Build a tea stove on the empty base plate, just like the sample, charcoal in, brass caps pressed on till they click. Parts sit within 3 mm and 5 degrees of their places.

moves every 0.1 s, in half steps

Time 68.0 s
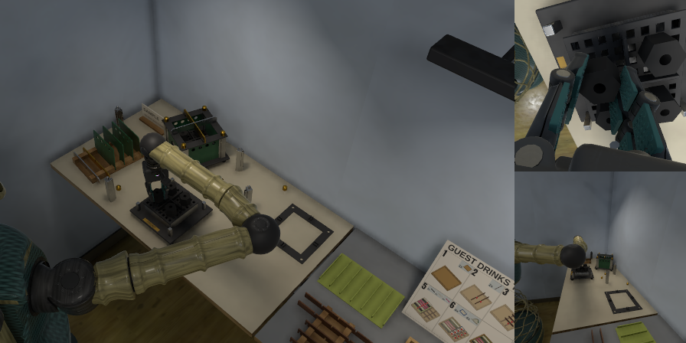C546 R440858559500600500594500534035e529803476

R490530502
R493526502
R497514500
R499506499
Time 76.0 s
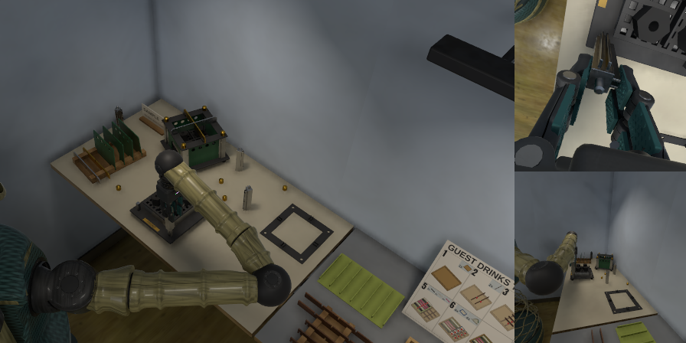C546 R458847529501600500565500576027e536814440

R500516500
R500522500
R499530499
R499536499
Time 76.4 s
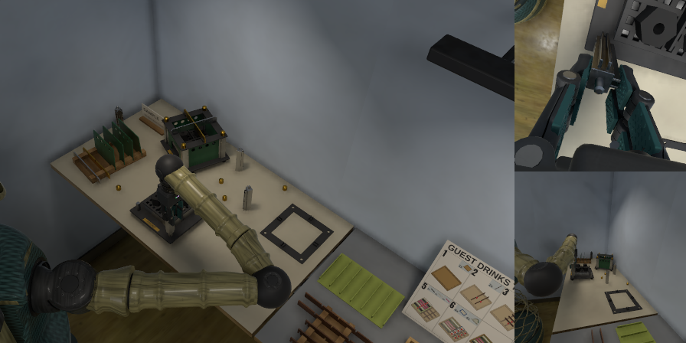C546 R458852529501600500565500576027e536814439

R500530500501500501500
R500518500
hold
hold
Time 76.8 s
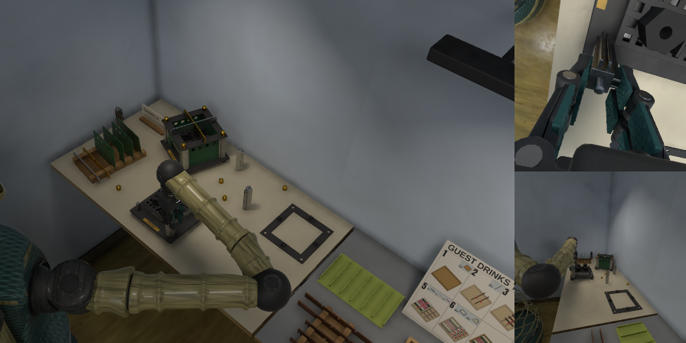C546 R458857529500600500565500576027e536815438

hold
R499504499500500500519
hold
hold
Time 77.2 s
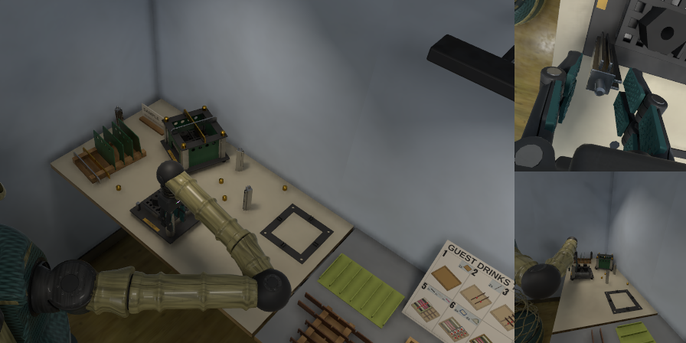C546 R458858529500600500565500576046e536815438

hold
R497486500
R499462501
R504438504499500499514
